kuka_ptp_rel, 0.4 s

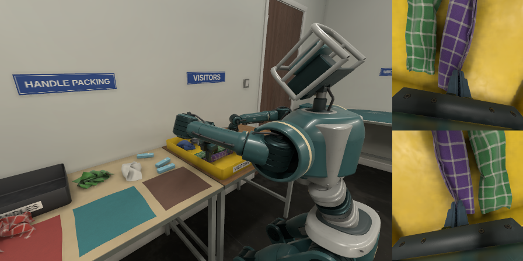R joints 86 31 -91 91 -97 77 -29, 519 -97 817, 13 13 -98, 99 -2 13, 2. L joints 101 26 -112 91 -83 62 -27, 513 77 817, 13 -13 -98, -99 0 -13, 2. Torso joints 287. Base. Camera -187 701 1287, 76 -58 -30, -62 -79 -2

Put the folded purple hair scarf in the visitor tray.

R: PTP_REL {A1 -0.62, A2 0.12, A3 -0.23, A4 0.31, A5 0.37, A6 0.08, A7 0.34}
R: GRIP(0.0)
L: PTP_REL {A1 -0.76, A2 0.02, A3 -0.01, A4 -0.02, A5 0.76, A6 0.32, A7 -0.35}
L: GRIP(0.0)
